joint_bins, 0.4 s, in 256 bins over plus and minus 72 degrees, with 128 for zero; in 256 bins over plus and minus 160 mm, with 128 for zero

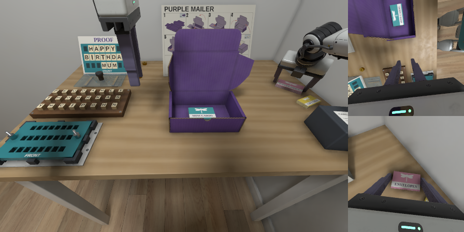R joints 107 34 -123 48 -94 60 -123, 726 -466 19, 46 -36 -81, -62 -78 0, 104. L joints 131 23 -111 78 -53 95 -35, 479 127 163, 0 0 -100, -100 -10 0, 36. Torso joints 211. Base. Head 4 44. Camera 152 6 343, 72 5 -70, 7 -100 0

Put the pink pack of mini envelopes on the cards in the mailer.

130 129 128 130 128 130 128 177 128 128 128 128 128 128 128 71 128 128 128 128 128 128
